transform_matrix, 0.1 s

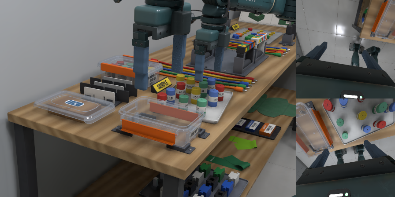R 481 -18 892, 0 0 -100, 0 -100 0, 110. L 397 381 1000, 0 0 -100, 0 -100 0, 110. Base. Camera 53 956 1213, 50 -79 -36, -83 -55 4
right matrix: 1.000 -0.001 0.000 0.481 -0.001 -1.000 0.000 -0.018 0.000 0.000 -1.000 0.892; gripper: 0.110
left matrix: 1.000 0.001 0.000 0.397 0.001 -1.000 0.000 0.381 0.000 0.000 -1.000 1.000; gripper: 0.110
base: 0.000 0.000 0.000

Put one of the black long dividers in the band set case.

right matrix: 1.000 -0.001 0.000 0.480 -0.001 -1.000 0.000 -0.018 0.000 0.000 -1.000 0.892
left matrix: 1.000 0.001 0.000 0.397 0.001 -1.000 0.000 0.380 0.000 0.000 -1.000 1.000
base: 0.021 0.033 0.012
